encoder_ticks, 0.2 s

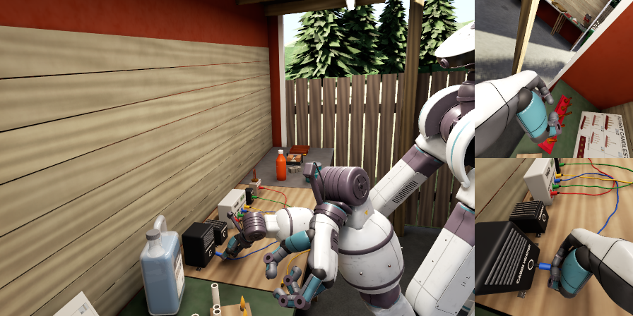R joints 42 1 -33 73 -15 -84 143, 834 -29 830, 65 28 -71, -4 -92 -39, 0, tips 24 44 134, 28 65 136, 9 56 79. L joints 29 10 23 139 -34 -115 101, 485 545 1197, 78 31 -54, 54 -77 34, 10, tips 24 -37 133, 26 -80 135, 9 -54 92. Torso joints 555. Base. Camera 355 1034 1599, 33 -90 -28, -94 -32 -7
2530,2057,1674,2874,1874,1094,3678,0,24,44,134,28,65,136,9,56,79,2381,2160,2310,3633,1666,739,3200,10,24,-37,133,26,-80,135,9,-54,92,555,0,0,2048

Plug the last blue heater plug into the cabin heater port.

2531,2056,1674,2872,1874,1094,3678,0,24,48,132,29,62,134,9,56,82,2381,2160,2310,3632,1666,739,3200,10,24,-36,134,26,-80,135,9,-54,92,555,0,0,2048
